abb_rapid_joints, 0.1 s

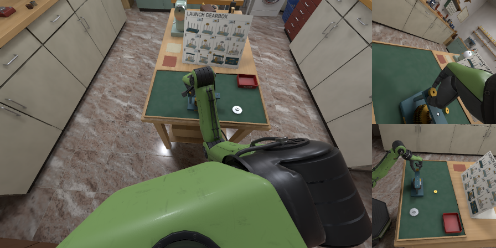R joints 19 1 118 -97 -16, 536 -171 129, 6 -17 -98, 98 21 2, 14, tips 16 27 124, 15 68 125, 7 44 67, -10 40 59. Torso joints 685. Base. Camera 111 -18 639, 43 -13 -89, -29 -96 0
MoveAbsJ [18.8,0.8,117.6,-96.7,-15.6], vmax, fine, tool0;
g_MoveTo 13.5;
Set_thumb [16.1,27.4,124.1];
Set_index [15.3,68.2,124.9];
Set_middle [6.7,43.6,67.1];
Set_ring [-9.9,40.2,59.0];
Set_torso [684.7];
Set_base [0.0,0.0,0.0];

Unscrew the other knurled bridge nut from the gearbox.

MoveAbsJ [17.9,3.1,118.4,-97.0,13.2], vmax, fine, tool0;
g_MoveTo 16.4;
Set_thumb [15.1,24.4,124.1];
Set_index [15.3,69.2,124.9];
Set_middle [6.7,43.6,71.1];
Set_ring [-9.9,40.2,63.0];
